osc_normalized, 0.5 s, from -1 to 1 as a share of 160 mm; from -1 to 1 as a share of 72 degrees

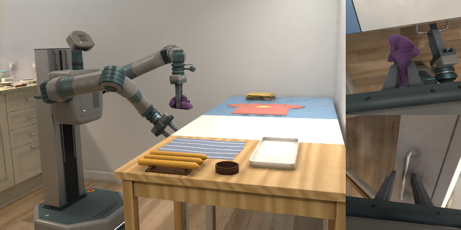R 687 -1 702, 76 6 -64, 64 6 77, 40. L 618 125 873, 0 0 -100, 9 -100 0, 17. Base. Camera 1449 -1698 1183, -42 89 -18, 90 43 -3

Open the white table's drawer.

[-0.100, -0.009, 0.004, 0.000, 0.002, -0.001, 1.00, 0.002, -0.016, -0.005, 0.000, 0.000, 0.000, 0.85, 0.000, 0.000, 0.000]
